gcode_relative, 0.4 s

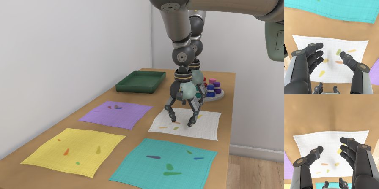R 387 40 52, 0 0 -100, -99 -11 0, 46, tips 0 -32 145, 23 30 147, 0 31 146, -23 31 147. L 370 221 53, 0 0 -100, 99 10 0, 44, tips 0 31 145, 23 -31 146, 0 -31 146, -23 -30 146. Base. Camera 120 1037 443, 42 -84 -33, -90 -44 -4

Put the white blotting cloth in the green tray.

T1 G91 G1 X1.6 Y-0.1 Z-4.7 A0.0 B0.0 C0.0 S45.4
T2 G91 G1 X-0.6 Y-1.6 Z-3.7 A0.0 B0.0 C0.0 S44.5
